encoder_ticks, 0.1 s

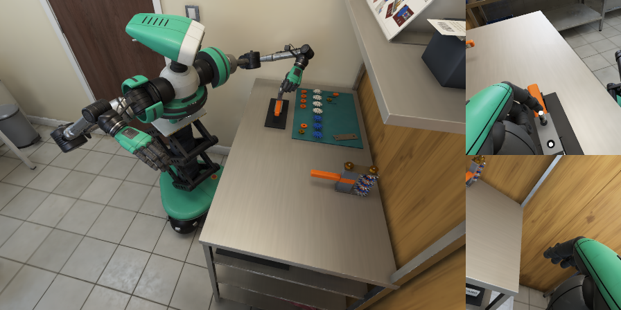R joints 144 111 -92 130 -83 72 -172, 416 -366 252, 30 9 -95, 92 25 31, 96, tips 15 -12 123, 21 106 124, 4 106 125, -13 107 122, -28 104 102. L joints 1 75 35 93 123 -109 -38, 358 429 139, -38 -23 -90, -52 85 1, 51, tips 15 -2 124, 15 -91 126, 6 -44 74, -10 -40 66, -22 -39 59. Torso joints 165. Base. Camera 961 -575 815, -49 50 -71, 73 69 -1
3686,3310,1001,3530,1101,2866,90,96,15,-12,123,21,106,124,4,106,125,-13,107,122,-28,104,102,2058,2906,2441,3102,3443,806,1610,51,15,-2,124,15,-91,126,6,-44,74,-10,-40,66,-22,-39,59,165,0,0,2048

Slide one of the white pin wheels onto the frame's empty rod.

3686,3310,1001,3530,1101,2866,90,96,15,-12,123,21,106,124,4,106,125,-13,107,122,-28,104,102,2085,2953,2441,3070,3482,796,1637,47,15,-5,124,15,-88,126,6,-44,74,-10,-40,66,-21,-39,59,165,0,0,2048
